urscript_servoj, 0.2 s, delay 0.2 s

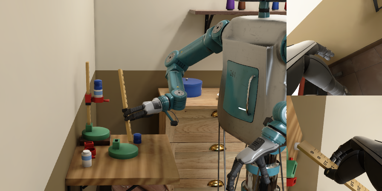R joints 40 58 -87 122 -52 -64 53, 470 -229 148, 82 -38 -43, 55 73 40, 18, tips 18 31 123, 21 64 125, 4 64 124. L joints -32 38 16 144 28 -73 23, 290 329 109, -5 0 -100, -100 0 5, 96, tips 15 12 123, 21 -106 124, 4 -106 125. Torso joints 363. Base. Camera 890 1170 610, -31 -92 -25, -95 32 1
servoj([0.7052, 1.0066, -1.5120, 2.1364, -0.9018, -1.1137, 0.9331]) # right
rq_move(208) # right
set_thumb([0.018, 0.031, 0.123]) # right
set_index([0.021, 0.064, 0.125]) # right
set_middle([0.004, 0.064, 0.124]) # right
servoj([-0.5515, 0.6668, 0.2753, 2.5125, 0.4937, -1.2748, 0.4022]) # left
rq_move(0) # left
set_thumb([0.015, 0.012, 0.123]) # left
set_index([0.021, -0.106, 0.124]) # left
set_middle([0.004, -0.106, 0.125]) # left
set_torso([0.363])
set_base([0.000, 0.000, 0.0000])

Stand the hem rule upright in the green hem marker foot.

servoj([0.7341, 1.0686, -1.5334, 2.0280, -1.1337, -0.9762, 0.9635]) # right
rq_move(248) # right
set_thumb([0.020, 0.062, 0.110]) # right
set_index([0.020, 0.043, 0.116]) # right
set_middle([0.005, 0.054, 0.120]) # right
